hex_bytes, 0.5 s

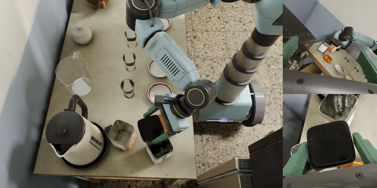R 8 680 209, -62 76 -20, -31 0 95, 81. L 582 478 285, -90 7 -44, -43 -40 81, 110. Camera 1711, -4 90 44, 100 4 0

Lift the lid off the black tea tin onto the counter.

819CA999E5997FEAC05A4800800800800800800000
